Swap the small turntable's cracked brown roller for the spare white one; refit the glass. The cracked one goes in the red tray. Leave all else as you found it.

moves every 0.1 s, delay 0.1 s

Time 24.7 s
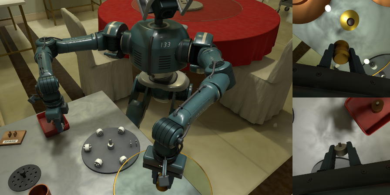C537 R418667422500600500489499599027e388609491 L512655350500600500406500534034e559595409

R555499494
R555500494e517497471
R555499495e519495471
R556499495
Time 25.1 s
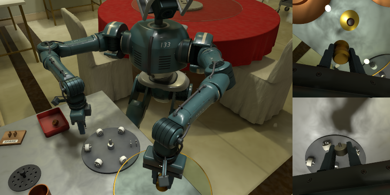C537 R441667419499600501488499599027e395608479 L512655350500600500406500534034e559595409

R556499494
R556499494
R555500494499499500500
R555500495e535498470
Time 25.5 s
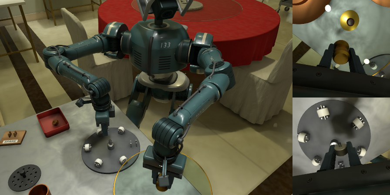C537 R464667417499600501488499599027e407609465 L512654350500600500406500534034e559595409

R554501495e537498472
R548508495e534502477
R540517496
R523520498
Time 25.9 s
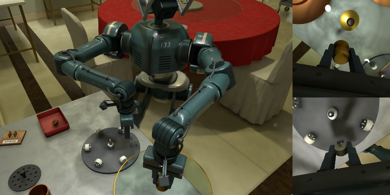C537 R484670414499600501487499599027e421610455 L512655350500600500406500534034e559595409

R510517500
R501510501
hold
hold
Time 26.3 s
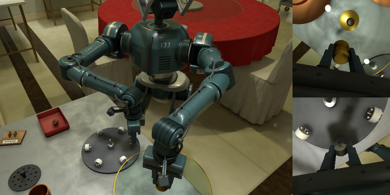C537 R487675414499600500487500599027e423612454 L512654350500600500406500534034e559595409

hold
hold
hold
R499499500
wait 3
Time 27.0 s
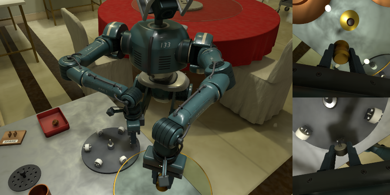C537 R487675414499600500487500599027e423612454 L512655350500600500406500534034e559595409

R500504501
R500509501
R500512501
R500512500
R500512500
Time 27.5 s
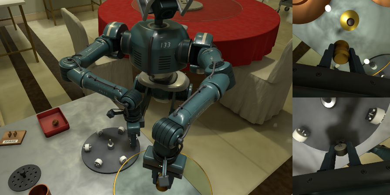C537 R487679414499600500487500599027e423615454 L512655350500600500406500534034e559595409

R500511501
hold
hold
R499499500
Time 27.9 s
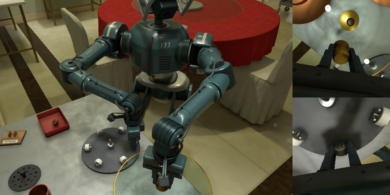C537 R487682414499600500487500599027e424617454 L512655350500600500406500534034e559595409

hold
R500500500500499500514
hold
hold
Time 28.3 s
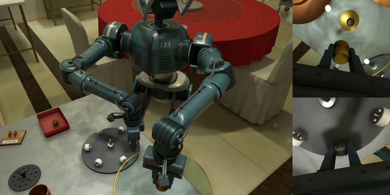C537 R486682414499600500486500599032e424617454 L512654350500600500406500534034e559595409

R500499501
R500498501
R500492501
R500485501
